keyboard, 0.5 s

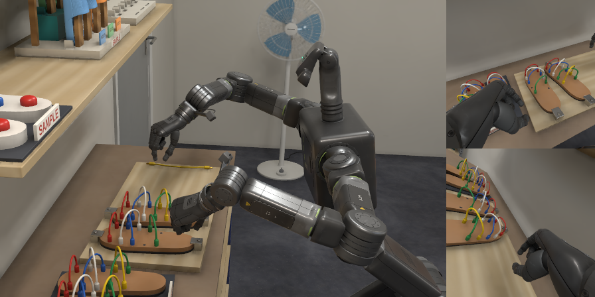R -172 759 1832, -21 97 -10, -80 -24 -56, 9, tips 15 30 124, 15 64 126, 6 43 74, -10 40 66, -21 39 60. L -62 760 1396, 5 88 47, 99 0 -10, 10, tips 15 -29 124, 16 -64 125, 6 -44 74, -10 -40 66, -21 -39 59. Base. Camera 911, 1 37 93, 100 -3 0

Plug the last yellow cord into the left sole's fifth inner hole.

R> a16 f23 w81 i11 q15 j8 x1
